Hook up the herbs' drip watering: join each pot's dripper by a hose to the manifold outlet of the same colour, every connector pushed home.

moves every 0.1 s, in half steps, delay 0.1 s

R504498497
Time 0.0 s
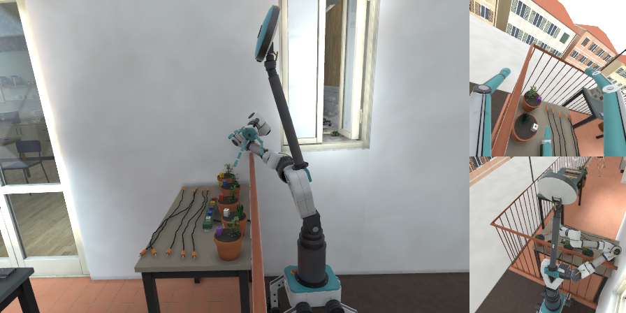C516 R505584566470538413405496531175t500404700i583548700m417548700e504596708

R504494497
R506484496e497504501
R508470497501500503500e495496493
R511454496e499484493
R511440496e505474494
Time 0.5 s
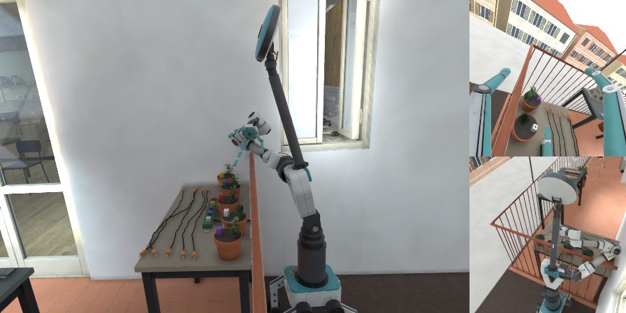C516 R505581566470538413405496531175t500404700i583548700m417548700e504594706

R508432497e508468493
R504436497e509468495
R501436498e513466500
R504442497e513468502
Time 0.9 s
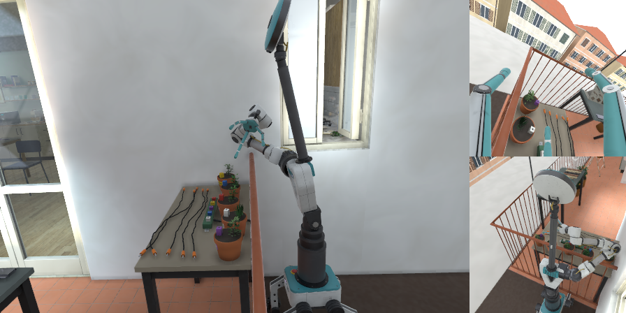C516 R506571566470538413405495531175t500404700i583548700m417548700e505588705

R504442497e514466503
R501440498e514464503
R502440496e515460501
R501440498e514462503
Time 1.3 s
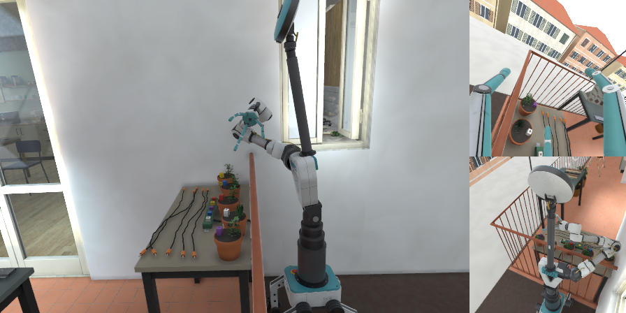C516 R506562566470538413405495531175t500404700i583548700m417548700e507581704

R499442497e513462504
R497442496e513462504
R499438497e512458499
R499438497e511460501
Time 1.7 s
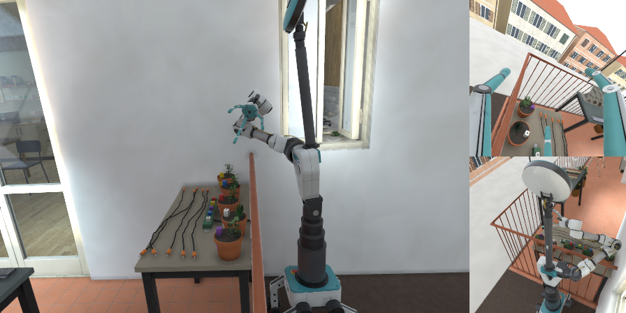C516 R506553566470538413405496531175t500404700i583548700m417548700e509574703

R499444497e509464500
R499450497e506470501
R497454496e504472500
R500460496e504474502
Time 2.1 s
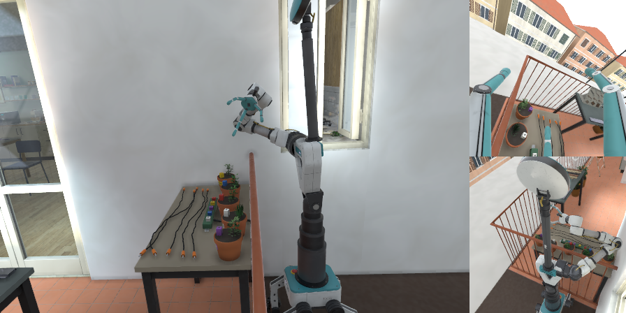C516 R505544567470538413405496531175t500404700i583548700m417548700e510567702

R500472496501500498500e502484501
R499484497e499498502
R499494497
hold
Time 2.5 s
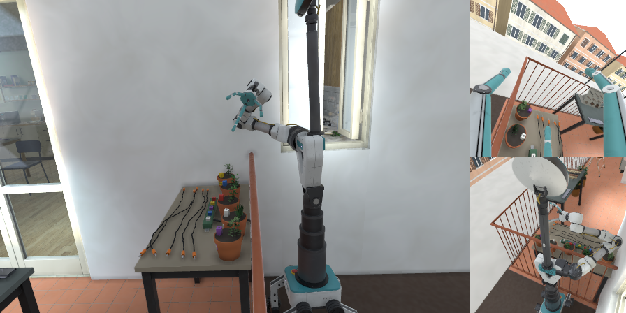C516 R505540566470539413405496531175t500404700i583548700m417548700e509565701

hold
hold
B500500501
B497502508
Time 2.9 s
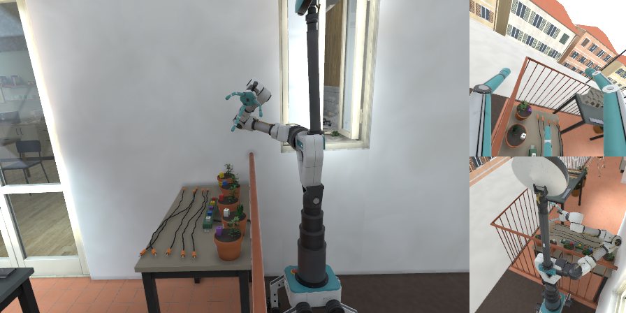C516 R505540566470539413405496531175t500404700i583548700m417548700e509565701

B493505520
B489508532
B485511543
B481514553
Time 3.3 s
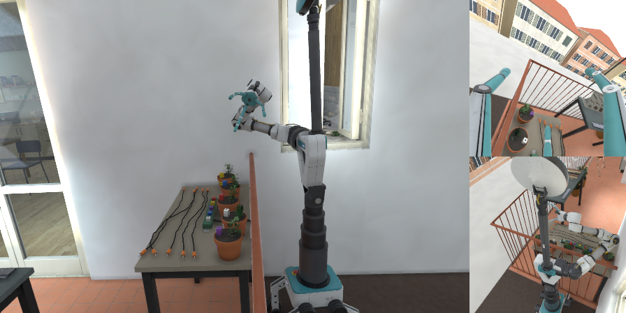C516 R511540558477539411403496524175t500404700i583548700m417548700e505565689

B478515562
B476516568
B475517573
B473518576
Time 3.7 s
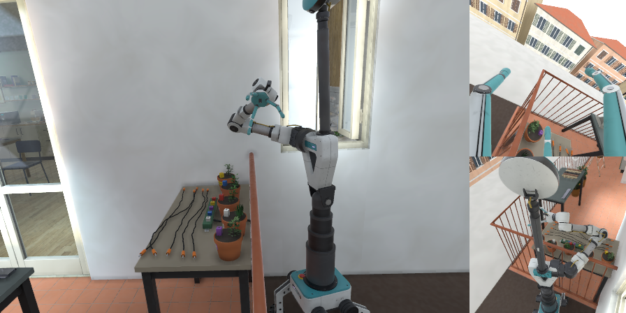C516 R531540535494539408400496505175t500404700i583548700m417548700e500565662

B473518578
B473518576
B474517572
B476516567
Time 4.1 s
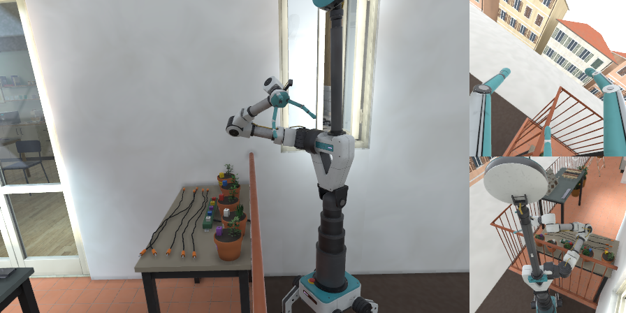C516 R560540514515539409402496482175t500404700i583548700m417548700e500565632

B479514561
B482512552
B486510541
B490507529
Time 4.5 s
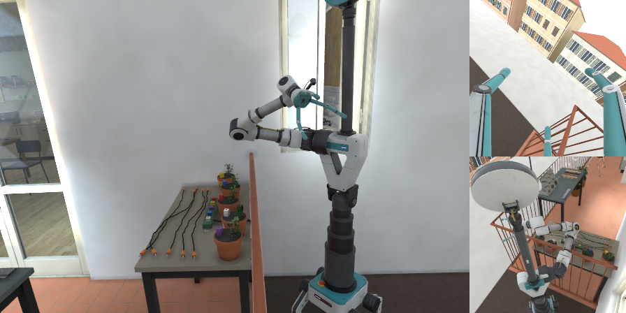C516 R584540504531539413406496465175t500404700i583548700m417548700e505565611

B494504518
B498501508
B502499508
B504496517
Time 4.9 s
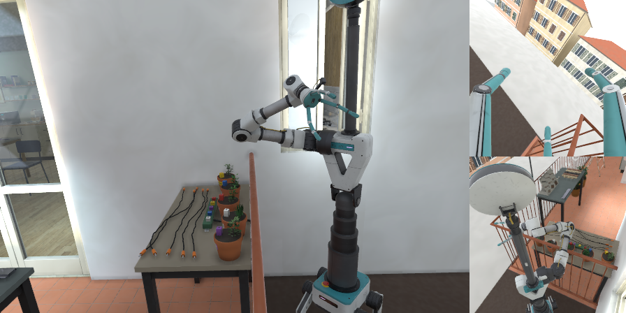C516 R591540502535539415408496461175t500404700i583548700m417548700e505566606

B506493529
B508490540
B511488550
B512487559
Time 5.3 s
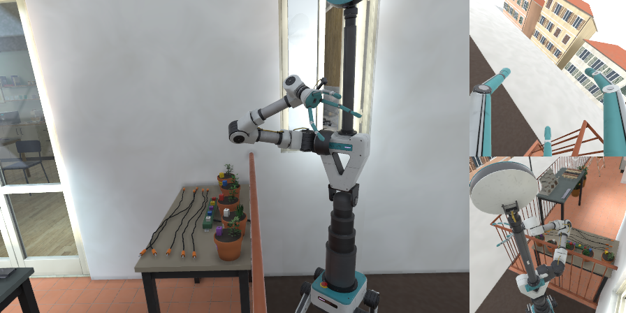C516 R595540498543539419413496452175t500404700i583548700m417548700e499565591

B514485566
B515484572
B516483576
B516483578
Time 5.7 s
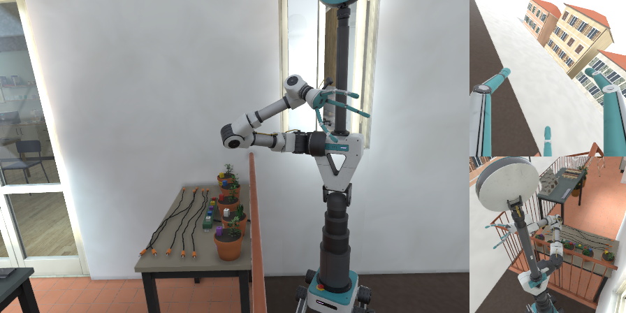C516 R606540491559539429424496435175t500404700i583548700m417548700e493565561

B517482578
B516482576
B516483573
B515485569
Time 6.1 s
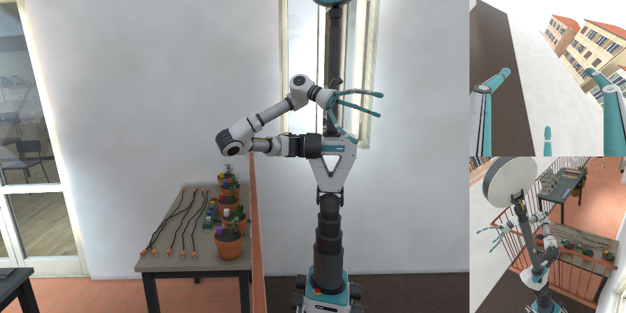C516 R619540486574539445441496419175t500404700i583548700m417548700e493565528

B513486563
B511488555
B509490546
B507492535
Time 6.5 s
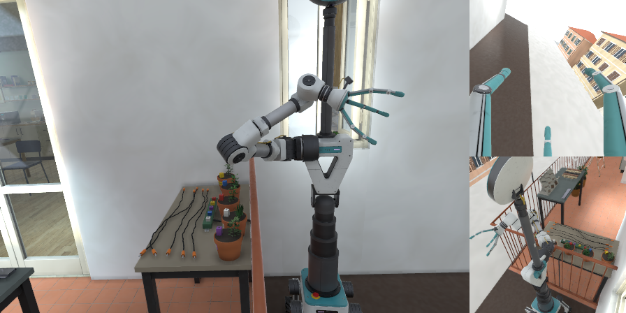C516 R630540484583539459457496410175t500404700i583548700m417548700e498565504

B505494524
B503496513
hold
hold
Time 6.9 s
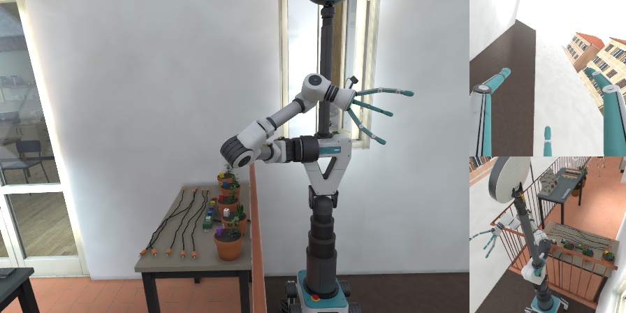C516 R634540484585539465463496407175t500404700i583548700m417548700e500565498

hold
hold
hold
hold
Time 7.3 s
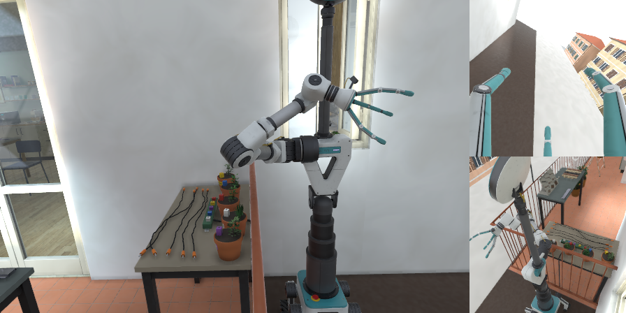C516 R634540484585539464463496407175t500404700i583548700m417548700e500565498

hold
hold
R495484502497500496500t500505500i495497500m505497500
R485468499491500491500t500511500i491495500m509495500
R466440492486500484500t500512500i490494500m510494500
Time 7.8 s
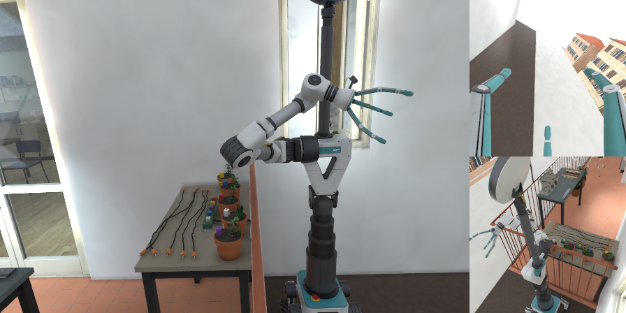C516 R633538484586537464463496407167t500410700i578545700m422545700e499566499

R447418485478502476500t500511500i491495500m509495500
R433400478475502470500t500511500i490495500m510495500
R425390472474502467500t500511500i491495500m509495500
R419388469472500466500t500511500i491494500m509494500
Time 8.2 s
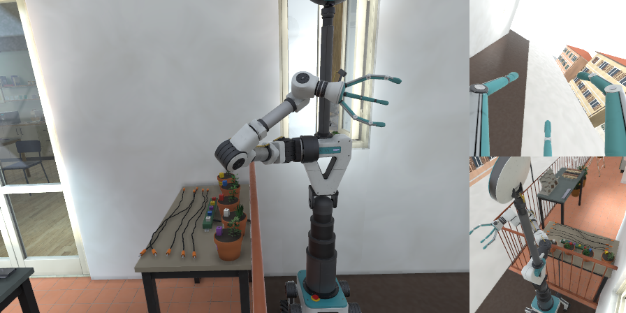C516 R623523481589519460461490408137t500426700i565538700m435538700e492570503

R417388468473500464500t500511500i491494500m509494500
R415388469471500464500t500511500i491494500m510494500
R413388468471502464500t500511500i490495500m510495500
R413392468471502464500t500511500i490495500m510495500
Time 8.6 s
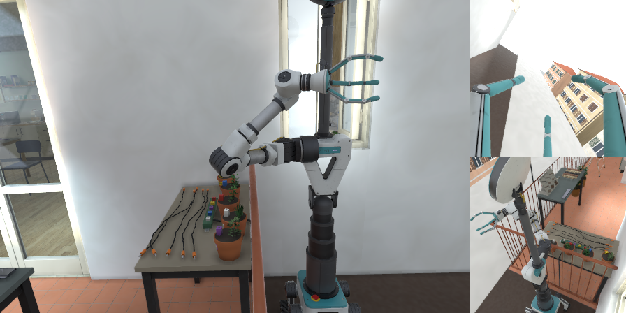C516 R609503475591496459459484410108t500440700i553530700m447530700e487577507

R411394468471502464500t500511500i490495500m510494500
R407398468471502464500t500512500i490494500m510494500e480546517
R404400468472500462500t500512500i490494500m510494500
R400404467472500462500t500512500i490494500m510494500
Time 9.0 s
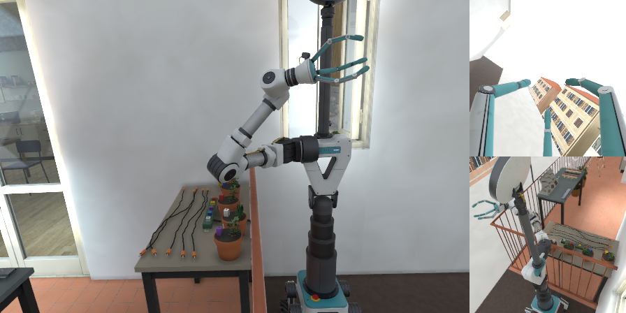C516 R594485470587472461454479414078t500456700i540523700m460523700e485584509

R398406468473502460500t500512500i490494500m511494500
R394412466473502460500t500512500i489494500m511494500
R392416467473502460500t500513500i489494500m511494500
R387422467473502460500t500512500i489494500m511494500
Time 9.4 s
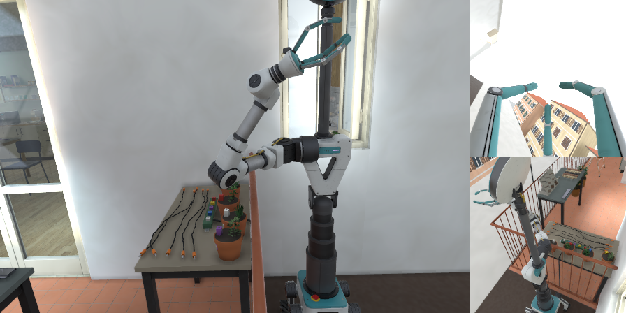C516 R576470464579448466449477417047t500472700i527516700m474515700e486590507

R385426466474502458500t500506500i490494500m505497500
R381432466474502458500t500503500i495497500m505497500
R378438467475502456500t500504499i496498499m505497499
R375446468475504456500t500510497i490494496m512493496
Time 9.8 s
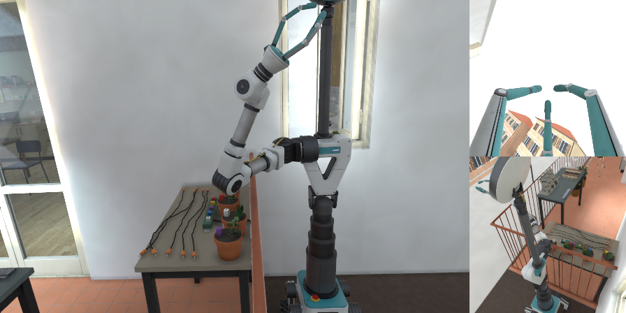C516 R556457459565428475443477421028t500480700i518510700m482511700e492595502

R372452470476504455500t500499500i500499500m501499500
R371458472476504455500t500496501
R368464473476504453500i505503502
R367474475478504454500
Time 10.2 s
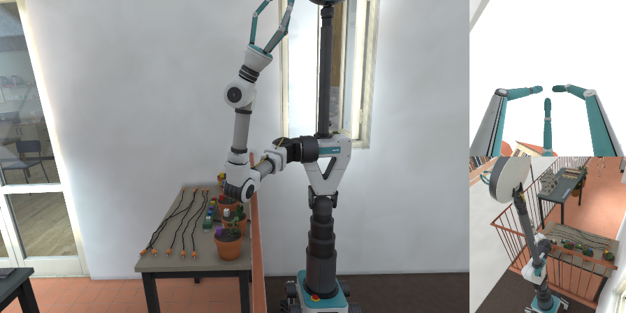C516 R533449455544412485437481425026t500480699i517509699m484509699e504600493

R367482477478504454500
R364488478479504452500
R365494480480504450500
R366502483482506451500
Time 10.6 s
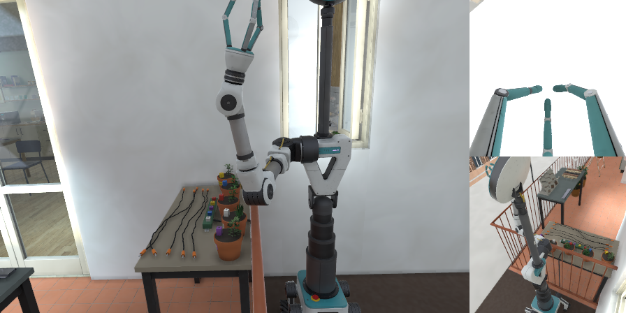C516 R509446451520402495431490428026t500480699i517510699m483510700e522600484

R366508487483506449500
R364514491484506450500
R365520494485504448500
R368528497485504448500
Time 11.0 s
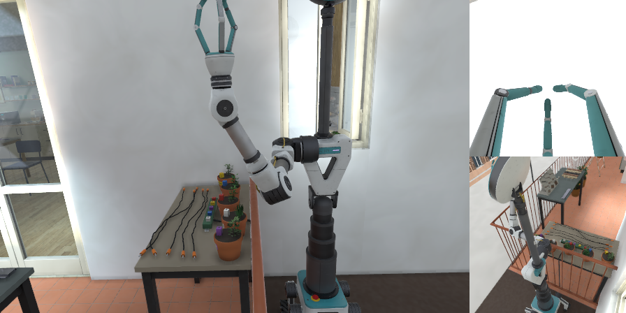C516 R485448450493400504428502431027t500480699i517510699m483510700e536594480

R369534500487504449500
R372540506490504448500
R373544509490504448500
R375550514492502447500
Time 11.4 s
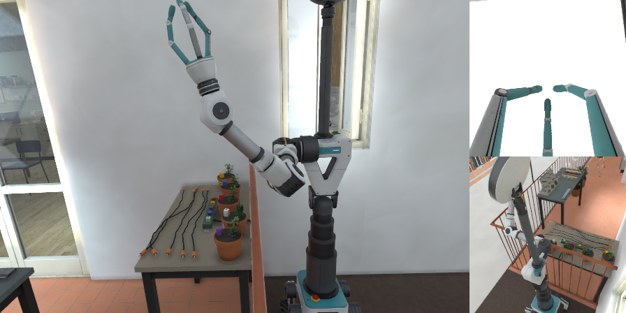C516 R462455450466407510429518432027t500480699i517510699m483510700e545585478

R379554519493502445500
R381560524495500446500
R389560526496500449500e522444504
R422546522498500463500e512462503
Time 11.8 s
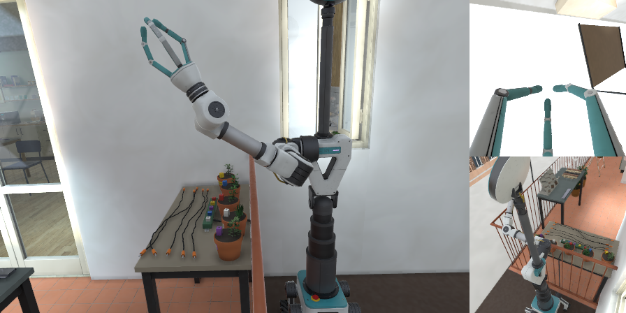C516 R441465453441420514436535431027t500480699i517510700m483510700e551576478

R457526515e507474504
Re499490502
R498500504500500496500
hold
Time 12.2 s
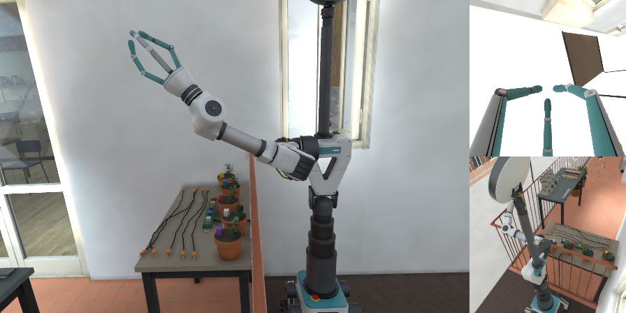C516 R434469454434426514440541431027t500480699i517510699m483510700e552574478

hold
hold
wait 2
R505496507
R506494510
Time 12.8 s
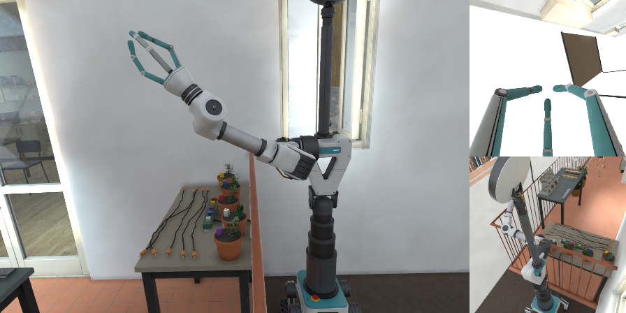C516 R434469454434426514440541431027t500480699i517510700m483510700e552573478

R506494510
R505494507
hold
hold
R471520515499500484500
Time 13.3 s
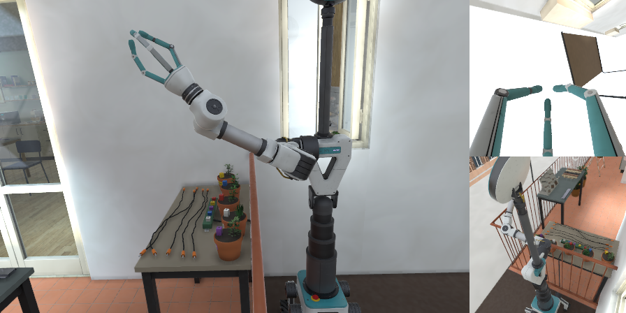C516 R435469455434426514440541431027t500480699i517510699m483510700e553574478

R438546527500498469500
R413570542501496456500
R406582547502496450500
R408588551503494448500
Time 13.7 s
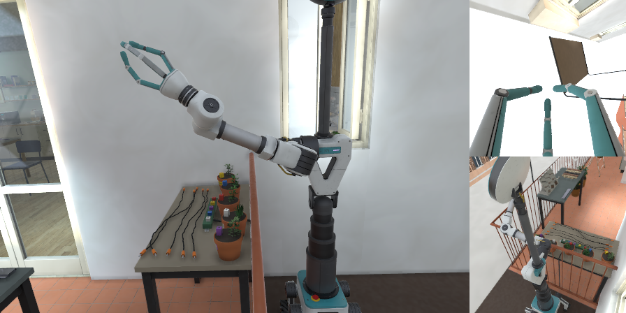C516 R422479460421441513450552431027t500480699i517510699m483510700e555569479

R414592553506492447500
R421596557506490447500
R427600562508488448500
R434604566508488448500
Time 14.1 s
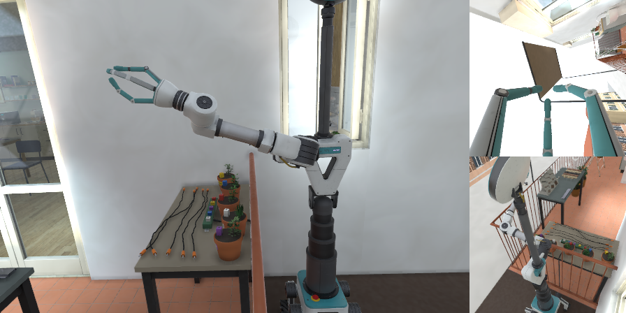C516 R407496467407465507470566431027t500480699i517510700m483510700e556562480

R442606567509486449500e489456513
R448610570509484449500e487456514
R456612572509482449500
R465614572510480452500
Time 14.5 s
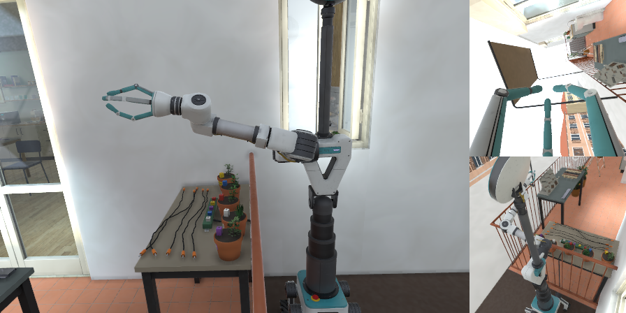C516 R397515477400492498495575434027t500480699i517510699m483510700e555557482

R472616571510480452500e473452518
R481618571510478452500e472446522
R490616571510476453500e467440526
R499620571510474453500e464442527
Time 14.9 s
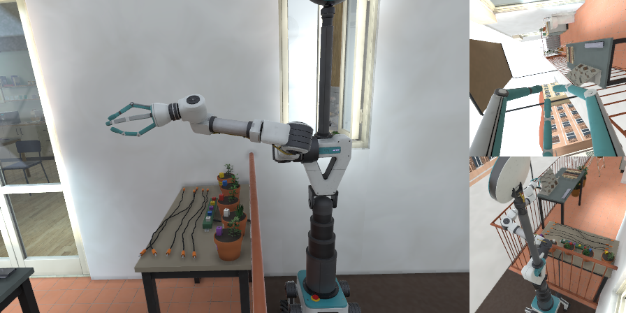C516 R393536487403518486523576439027t500480699i517510700m483510700e552550485

R504622569510474456500e458442531
R513624564510472456500
R520624563510472456500
R528624561509470455500
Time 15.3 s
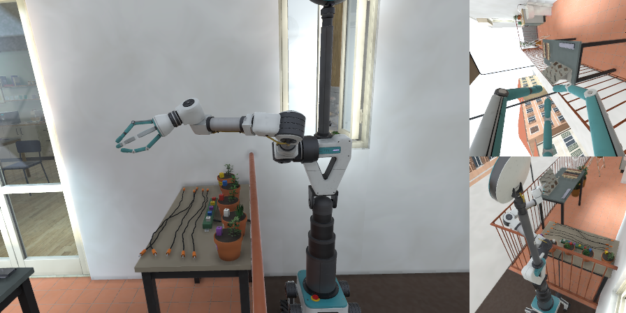C516 R394558497413541474548571449027t500480699i517510699m483510700e546541489

R535624560509470455500e439446542
R542624556508470457500e439450543
R548624552507468459500
R554624549507468459500
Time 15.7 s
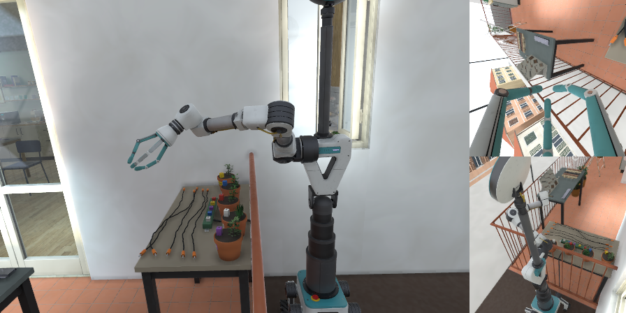C516 R401580505430561464571559462027t500480699i517510700m483510700e538533496

R558622544504468460500
R564622543504468460500
R567620540504468460500e428486538
R571618537503468462500e426492537
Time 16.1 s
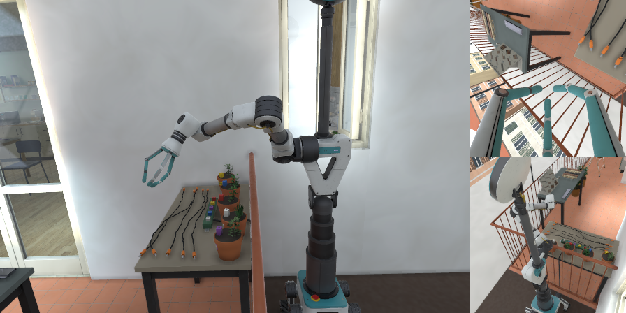C516 R412601511452575455588542477027t500480699i517510700m483510700e528529501

R575618533503468462500e427498535
R577618529502468463500e425508530
R580618528502468463500e424516527
R581616526502470463500e425522526
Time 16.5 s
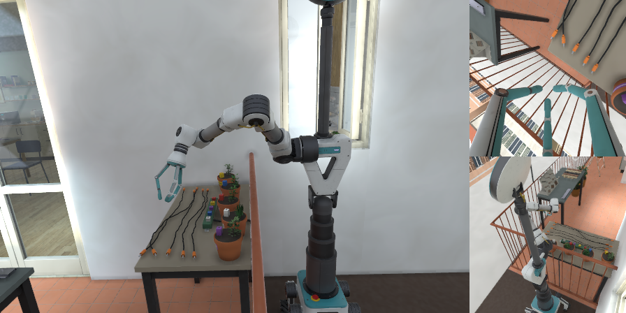C516 R425621515476583450597524494027t500480699i517510700m483510700e518529506

R582616524502470463500
R581618522503470466500
R575622519502472468500
R566626515502476472500
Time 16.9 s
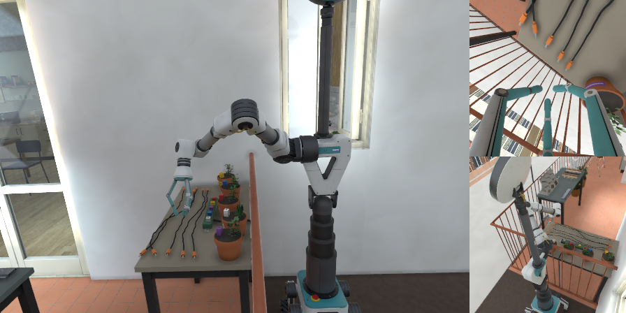C516 R439640518501586450599505510027t500480699i517510699m483510700e507534509

R556632509502480479500
R543632499503486486500
R530628488502490492500
R520606481502492496500
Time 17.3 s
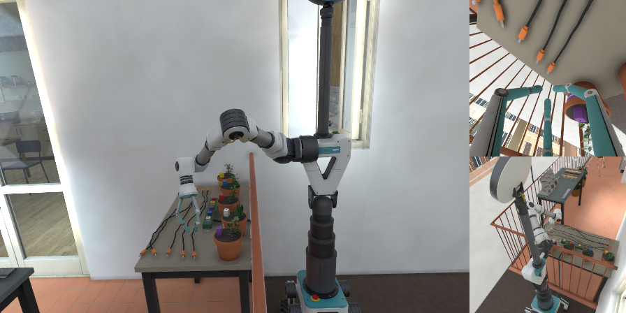C516 R447662519514586451598495519027t500480699i517510699m483510700e498543510

R513578482
R510546489
hold
hold
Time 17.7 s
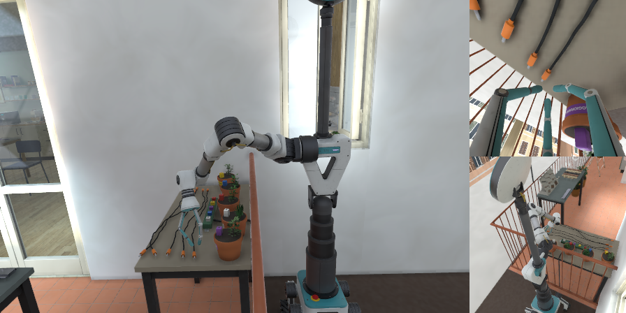C516 R449672516516586452597494522027t500480699i517510699m483510700e495548510

hold
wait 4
R500498500
hold
hold
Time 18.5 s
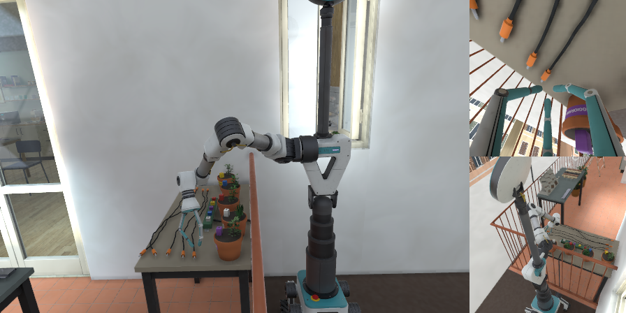C516 R448673516516586452597494522027t500480699i517510699m483510700e495549510

R502496501
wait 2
Rt500489500i488493500m511494500
hold
Ri491495500
